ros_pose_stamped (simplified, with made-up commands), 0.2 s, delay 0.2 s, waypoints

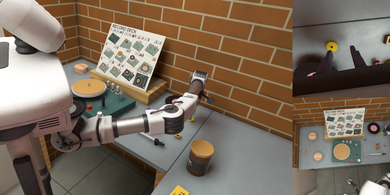R 874 79 57, -1 0 -100, -81 -58 1, 46. Base. Camera 180 -601 719, 43 73 -52, 88 -47 8
pose: {position: {x: 0.8741, y: 0.0791, z: 0.0572}, orientation: {x: 0.889, y: -0.457, z: -0.005, w: 0.002}}
gripper: {position: 0.0458}
base: {forward: 0.0000, left: 0.0000, turn_left: 0.000}

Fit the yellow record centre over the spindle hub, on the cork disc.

pose: {position: {x: 0.8995, y: 0.0931, z: 0.0428}, orientation: {x: 0.891, y: -0.453, z: 0.001, w: -0.002}}
base: {forward: -0.0002, left: 0.0002, turn_left: 0.000}
